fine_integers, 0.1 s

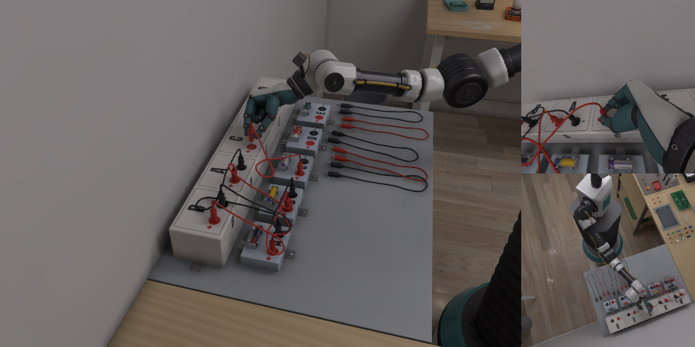R 770 -402 944, 55 46 -69, 64 -77 0, 1, tips 15 35 125, 16 58 126, 6 45 63, -10 43 57, -22 42 51. Base. Camera 1049 501 1576, -24 -74 -63, -95 33 -2
76976,-40173,94390,-25043,-9069,-10717,132,1545,3476,12454,1612,5753,12609,637,4463,6287,-990,4332,5675,-2190,4206,5090,0,0,0

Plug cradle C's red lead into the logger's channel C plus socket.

76940,-40192,93860,-24972,-9017,-10745,0,1605,4360,12211,1728,4832,12341,638,4420,6315,-1014,4320,5606,-2154,4205,5087,9,-2,-3
